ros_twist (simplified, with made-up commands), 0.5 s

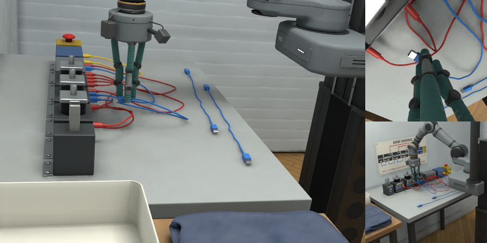R 590 105 93, -1 0 -100, 0 -100 0, 20. Base. Camera 751 1243 495, -24 -90 -37, -97 22 10

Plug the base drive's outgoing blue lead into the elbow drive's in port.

twist: {linear: {x: 0.066, y: -0.014, z: -0.071}, angular: {x: 0.00, y: 0.00, z: -0.34}}
gripper: {position: 0.016}
cmd_vel: {linear: {x: 0.000, y: 0.000}, angular: {z: 0.000}}
